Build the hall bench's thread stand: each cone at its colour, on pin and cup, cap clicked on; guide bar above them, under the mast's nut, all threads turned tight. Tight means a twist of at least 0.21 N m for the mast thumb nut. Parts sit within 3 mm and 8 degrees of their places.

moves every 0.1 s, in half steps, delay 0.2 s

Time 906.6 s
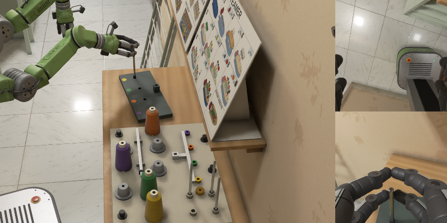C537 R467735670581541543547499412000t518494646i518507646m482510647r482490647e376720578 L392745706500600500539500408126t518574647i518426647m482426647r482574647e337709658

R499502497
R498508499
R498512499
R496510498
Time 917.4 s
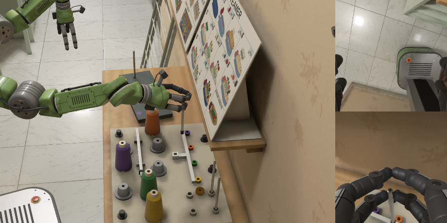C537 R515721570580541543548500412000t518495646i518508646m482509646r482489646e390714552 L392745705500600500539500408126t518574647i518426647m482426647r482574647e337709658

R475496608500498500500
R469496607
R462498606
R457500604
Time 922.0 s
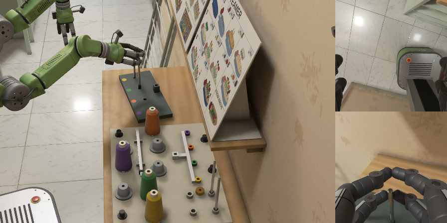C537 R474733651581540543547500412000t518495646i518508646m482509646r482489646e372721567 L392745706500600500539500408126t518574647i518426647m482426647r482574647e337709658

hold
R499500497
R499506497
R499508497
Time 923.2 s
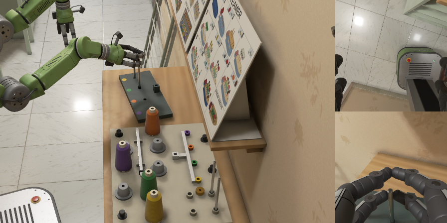C537 R474735651581540543547499412000t518495646i518508646m482509646r482489646e372721567 L392745706500600500539500408126t518574647i518426647m482426647r482574647e337709658

R499512497i500497498
Rt500498499i500501499m500499499r500502499
Rt500490500i500507500m500506500r500496500
Rt500485501i500512501m500510500r500492500
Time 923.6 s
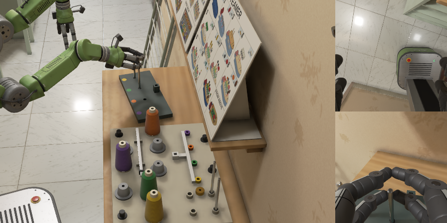C537 R474738651581540543547499412000t518495646i518508646m482509646r482489646e372722567 L392745706500600500539500408126t518574647i518426647m482426647r482574647e337709658

Rm500510500r500492500
Rm500506500
hold
Rt500500499i500500499
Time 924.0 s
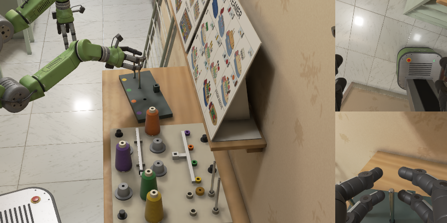C537 R474737651581540543547499412023t518480647i518519647m482519646r482481646e372722567 L392745706500600500539500408126t518574647i518426647m482426647r482574647e337709658

Rt500501500i500499500
hold
hold
hold
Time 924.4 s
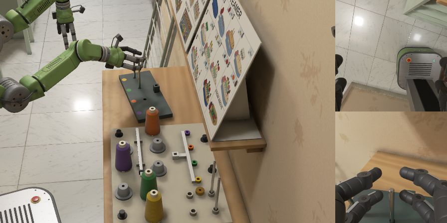C537 R474737651581540543547499412023t518481647i518519647m482519646r482480646e372722567 L392745706500600500539500408126t518574647i518426647m482426647r482574647e337709658

R514494507
R531486513
R544478511500502500500
R550474498499502502500
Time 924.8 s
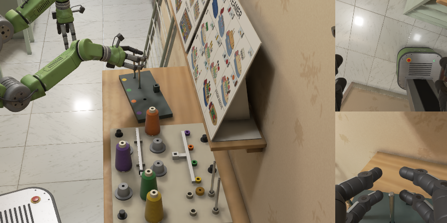C537 R477736653581540543547499412022t518481647i518519647m482519646r482480646e374721569 L392745705500600500539500408126t518574647i518426647m482426647r482574647e337709658

R552468472499502502500
R550464445499504502500
R549468420498504504500
R548474403
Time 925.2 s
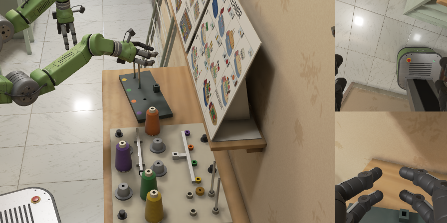C537 R488731648581541541546499411022t518481647i518519647m482519646r482480646e380718572 L392745706500600500539500408126t518574647i518426647m482426647r482574647e337709658

R547484396499504502500
R546488395
R543490396499504502500
R541490395499504502500
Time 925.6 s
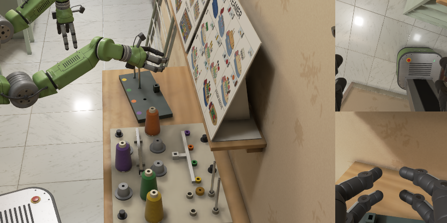C537 R498727628581543539544500410022t518481647i518519647m482519646r482480646e381717566 L392745705500600500539500408126t518574647i518426647m482426647r482574647e337709658

R540488393500506500500
R539490394
R538492394500504500500
R536492393500504500500
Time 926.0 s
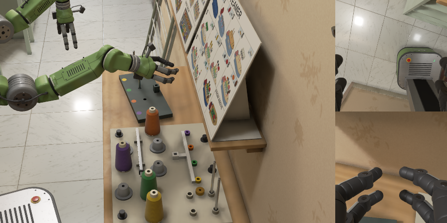C537 R507725606582543537541500409022t518481647i518519647m482519646r482480646e383716562 L392745705500600500539500408126t518574647i518426647m482426647r482574647e337709658

R532492391500506500500
R530492390501506498500
R528492391
R528492391502504496500
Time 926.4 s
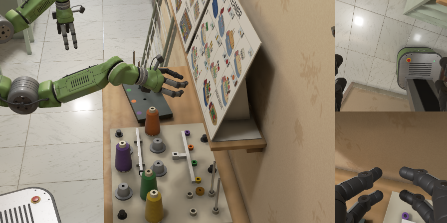C537 R514724584583543535539500408022t518481647i518519647m482519646r482480646e387715557 L392745705500600500539500408126t518574647i518426647m482426647r482574647e337709658

R526494390502506496500
R524494389500506496500
R521494390500504496500
R521494390502504496500
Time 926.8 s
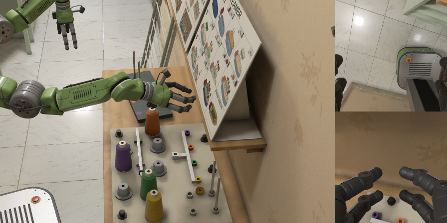C537 R520722561585541533536500407022t518481647i518519647m482519646r482480646e393715551 L392745705500600500539500408126t518574647i518426647m482426647r482574647e337709658

R521494390502506496500
R523494391500506496500
R523496391500504496500
R524496389502504496500
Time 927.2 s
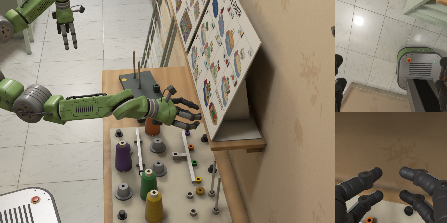C537 R526722538587538531533500406022t518481647i518519647m482519646r482480646e399713542 L392745705500600500539500408126t518574647i518426647m482426647r482574647e337709658

R523500391502506496500
R522504397500506496500
R519514418500504496500
R516522441
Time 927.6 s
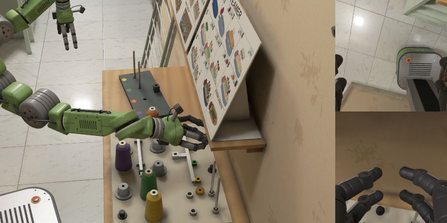C537 R531722515589535529531501405022t518481647i518519647m482519646r482480646e407709532 L392745705500600500539500408126t518574647i518426647m482426647r482574647e337709658

R512530468
R509528487500504500500
R503520499
hold
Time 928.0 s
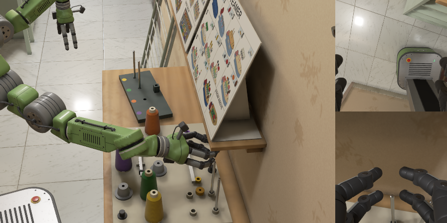C537 R535728506590534528530501405022t518481647i518519647m482519646r482480646e411708527 L392745705500600500539500408126t518574647i518426647m482426647r482574647e337709658

hold
hold
hold
hold
R498498504
